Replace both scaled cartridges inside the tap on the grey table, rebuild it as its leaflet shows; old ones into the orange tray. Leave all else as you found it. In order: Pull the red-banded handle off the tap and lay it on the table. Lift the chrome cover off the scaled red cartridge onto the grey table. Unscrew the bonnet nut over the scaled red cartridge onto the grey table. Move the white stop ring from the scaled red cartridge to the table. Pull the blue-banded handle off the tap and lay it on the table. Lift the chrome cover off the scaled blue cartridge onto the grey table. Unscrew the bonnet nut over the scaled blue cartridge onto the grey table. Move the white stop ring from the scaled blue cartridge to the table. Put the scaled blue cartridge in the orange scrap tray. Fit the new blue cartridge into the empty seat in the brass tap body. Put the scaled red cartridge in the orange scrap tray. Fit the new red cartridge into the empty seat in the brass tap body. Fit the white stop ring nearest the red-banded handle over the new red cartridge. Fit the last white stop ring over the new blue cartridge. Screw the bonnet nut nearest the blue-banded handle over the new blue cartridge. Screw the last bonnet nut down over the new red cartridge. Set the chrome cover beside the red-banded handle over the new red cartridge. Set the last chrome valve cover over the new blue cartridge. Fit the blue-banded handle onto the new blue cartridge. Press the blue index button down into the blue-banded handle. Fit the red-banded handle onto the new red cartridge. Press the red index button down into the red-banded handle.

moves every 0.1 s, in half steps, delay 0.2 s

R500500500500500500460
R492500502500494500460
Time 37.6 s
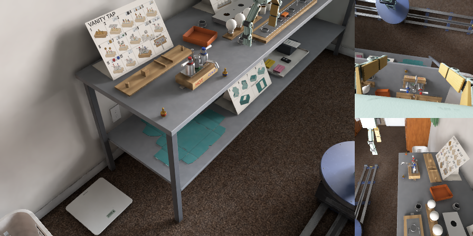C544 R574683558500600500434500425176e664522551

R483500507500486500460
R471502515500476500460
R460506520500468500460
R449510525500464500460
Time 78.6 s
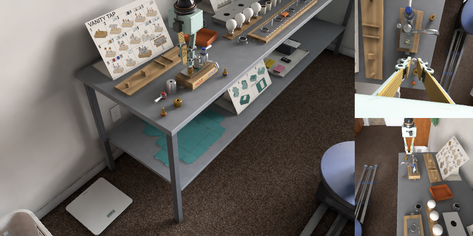C544 R500719567500600501575500434023e603576559

R496596472
R497602490
R499602498
R501586502
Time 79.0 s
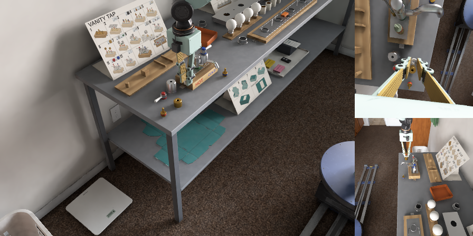C544 R498736558501600501575500434023e597586552

R501566502
R501542502
R501526502501502502515
R500510500
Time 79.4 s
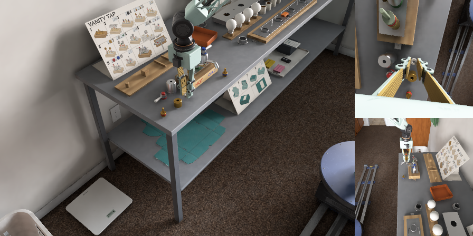C544 R498753558501600500575500434023e592596553

R500502500500500500500
hold
hold
hold
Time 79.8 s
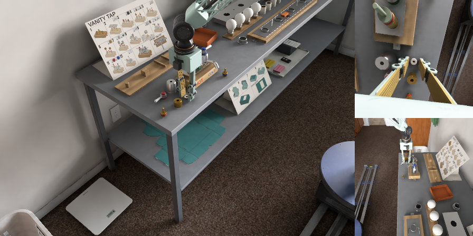C544 R498755558500600500575500433038e591598553

R500478500
R500454500
R500420500
R500404500500500500504
R501390504
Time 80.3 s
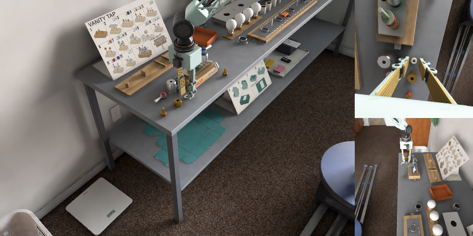C544 R498751558500600500575500433038e592595553

R505388509
R509394522
R516400535
R525416557
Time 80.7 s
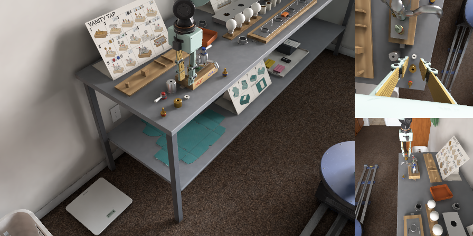C544 R499729559499600500575501433042e599582553

R535440577
R540468594
R544488600
R545498602
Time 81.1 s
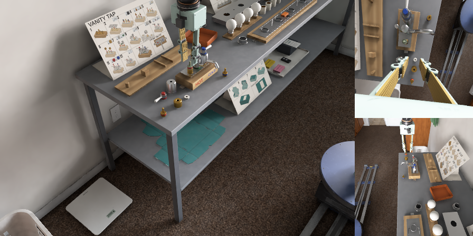C544 R504711570499600500575501433042e608570559

R545500602
R546502601
R545506597
R535524575
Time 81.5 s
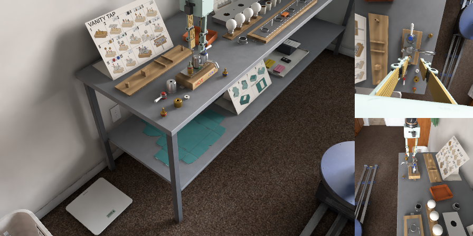C544 R513710591499600500575500433042e613565571

R520546548
R508568521
R504572507
R500558500
